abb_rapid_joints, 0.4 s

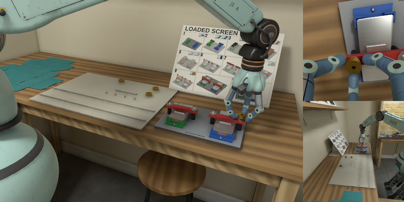R joints 46 59 58 6 58 -102, 446 -477 69, 1 0 -100, 60 80 0, 33, tips 0 -24 146, 22 13 147, -21 12 147. Torso joints 289. Base. Camera -289 -496 424, 83 37 -42, 42 -91 3
MoveAbsJ [45.8,58.6,58.2,6.2,57.9,-101.7], vmax, fine, tool0;
g_MoveTo 33.1;
Set_thumb [0.0,-24.2,146.5];
Set_index [21.7,12.6,147.0];
Set_middle [-21.1,12.0,146.6];
Set_torso [289.4];
Set_base [0.0,0.0,0.0];

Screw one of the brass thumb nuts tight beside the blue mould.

MoveAbsJ [45.8,58.8,57.9,6.4,58.2,-152.3], vmax, fine, tool0;
g_MoveTo 23.2;
Set_thumb [0.0,-19.2,146.5];
Set_index [16.7,9.6,147.0];
Set_middle [-17.1,10.0,146.6];
